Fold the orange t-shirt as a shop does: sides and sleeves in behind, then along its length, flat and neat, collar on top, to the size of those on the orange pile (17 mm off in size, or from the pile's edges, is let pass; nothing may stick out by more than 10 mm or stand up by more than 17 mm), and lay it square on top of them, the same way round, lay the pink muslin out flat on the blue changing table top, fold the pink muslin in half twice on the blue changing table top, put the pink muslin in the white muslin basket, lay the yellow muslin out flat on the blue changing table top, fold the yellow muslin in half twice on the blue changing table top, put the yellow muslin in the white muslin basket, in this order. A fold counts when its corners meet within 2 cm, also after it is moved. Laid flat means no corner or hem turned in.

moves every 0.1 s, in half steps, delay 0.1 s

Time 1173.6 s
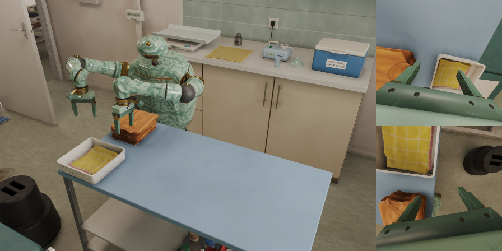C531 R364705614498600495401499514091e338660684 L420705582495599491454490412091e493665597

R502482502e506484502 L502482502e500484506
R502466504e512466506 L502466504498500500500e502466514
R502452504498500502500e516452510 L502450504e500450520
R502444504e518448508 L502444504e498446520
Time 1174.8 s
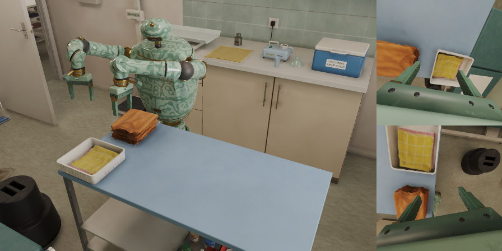C531 R364680615497600494401498514091e347636688 L420680582495599490454489412091e492641606

R500462500e516460502 L500464500e496460514
R498470500500500500500e514464500 L500470500e498464512
R500478498e512468500 L498476498e498466512
R500490500e508482498 Le498480504
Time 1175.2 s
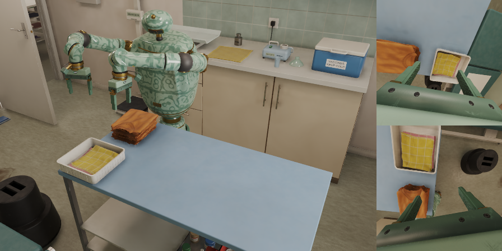C531 R364673615497600495401498514091e351627688 L420673582495599490454489412091e491632609

R500498500500500500500 L500498500
hold
hold
hold
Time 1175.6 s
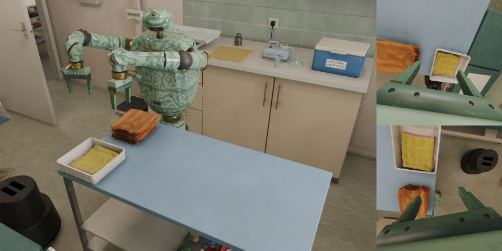C531 R364673614498600495401498514091e351625688 L420673582495599490454489412091e490629610

hold
hold
L500498500502500500500
hold
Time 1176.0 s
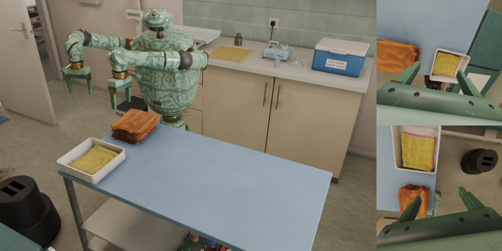C531 R364673614498600495401498514091e351625688 L420673582495599490454489412091e490629610

L500498502500500500500
hold
hold
hold
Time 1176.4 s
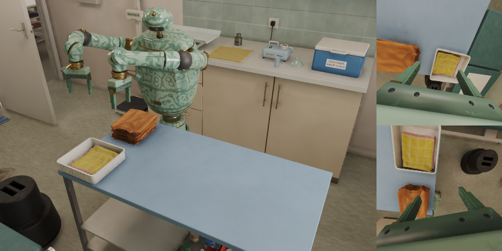C531 R364673614497600495401498514091e351625688 L420673582495599491454490412091e490629610

hold
L502498502
hold
hold
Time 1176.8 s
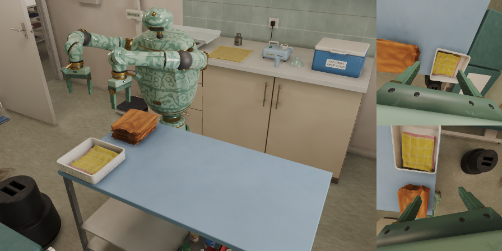C531 R364673614498600495401498514091e351625688 L420673582495599491454490412091e490629610

hold
hold
hold
hold
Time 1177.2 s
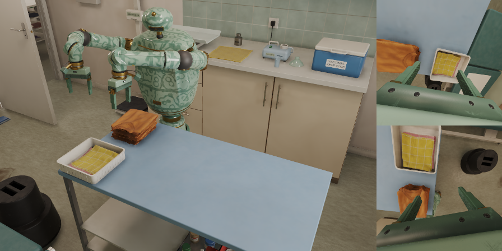C531 R364673614497600495401498514091e351625688 L420673582495599491454490412091e490629610

done
